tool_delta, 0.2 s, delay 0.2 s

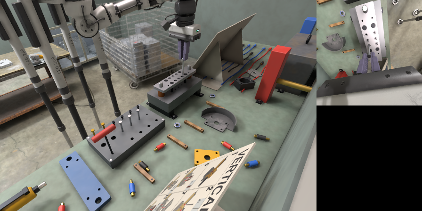R 86 288 672, 0 100 0, -73 0 69, 11. Base. Camera 1343, -3 62 78, 100 5 0

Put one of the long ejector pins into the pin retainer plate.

R504500506500501500497 B500500500
